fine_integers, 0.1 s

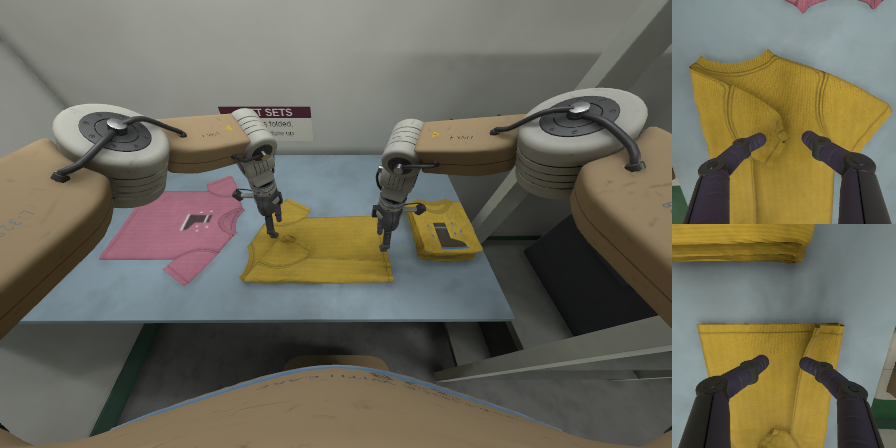R 455 -128 87, 1 0 -100, -100 1 -1, 34, tips 0 -26 146, 0 25 146. L 500 176 87, 0 0 -100, 100 0 0, 40, tips 0 29 146, 0 -28 147. Base. Head 0 52. Camera 95 0 619, 61 0 -79, 0 -100 0
45525,-12845,8699,-22088,22273,-74,3435,0,-2554,14611,0,2541,14612,50033,17638,8682,-22191,-22220,82,4036,0,2865,14594,0,-2831,14663,0,0,0,15,9076

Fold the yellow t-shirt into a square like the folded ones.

45371,-12866,8765,-22092,22271,-85,3429,0,-2581,14610,0,2639,14634,49855,17635,8755,-22194,-22219,82,4110,0,2948,14615,0,-2916,14663,560,58,-60,8,9076
